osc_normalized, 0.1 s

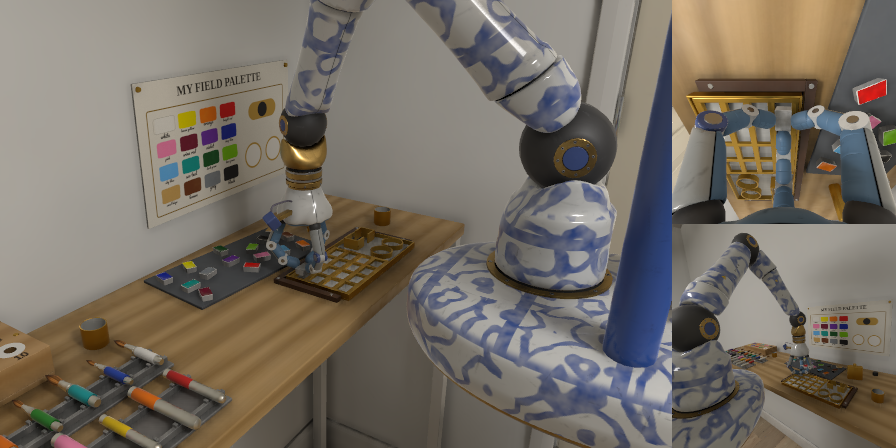R 456 0 22, 0 0 -100, 87 -50 0, 17, tips 0 -19 134, 14 9 133, -12 7 132. Base. Camera -77 761 474, 49 -79 -37, -85 -53 1

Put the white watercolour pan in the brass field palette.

[0.000, -0.002, -0.007, 0.000, 0.000, 0.000, 0.76, 0.000, -0.012, 0.006, 0.012, 0.007, 0.006, -0.009, 0.003, 0.002, 0.000, 0.000, 0.000]
